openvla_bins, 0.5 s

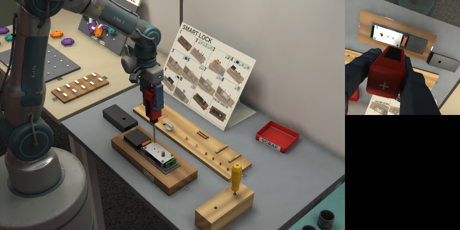R -80 -45 1573, 1 80 60, -66 -44 61, 41. Camera 1158, -1 -80 -61

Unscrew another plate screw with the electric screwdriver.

122 119 114 128 128 128 90
